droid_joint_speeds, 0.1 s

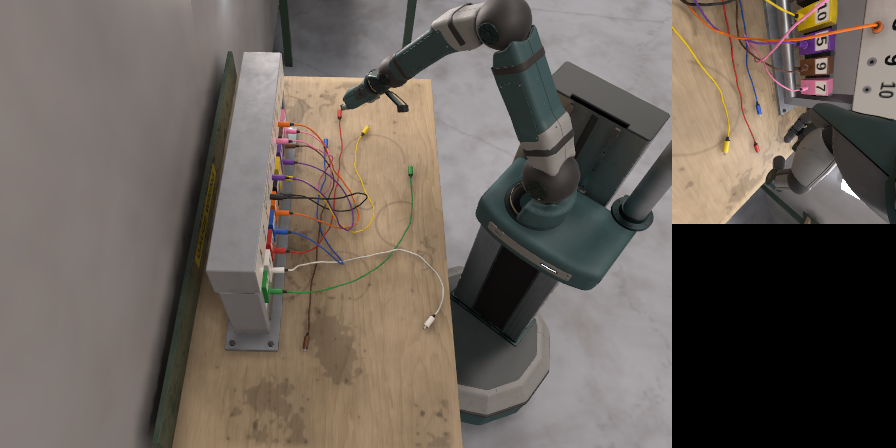R joints 93 30 115 -1 -70, 9 -554 190, -58 -29 -76, 73 -61 -32, 15, tips 17 26 106, 17 68 108, 6 44 74. Torso joints 703. Base. Camera 906 157 1340, -40 -36 -84, -67 74 0

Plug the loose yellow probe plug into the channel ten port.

[0.15, 0.46, -0.10, -0.59, 0.56, 0.84, 0.000, 0.000, 0.000, 0.000, 0.000, 0.000, 0.000, 0.000, 0.000, 0.000, 0.000, 0.000, 0.00]
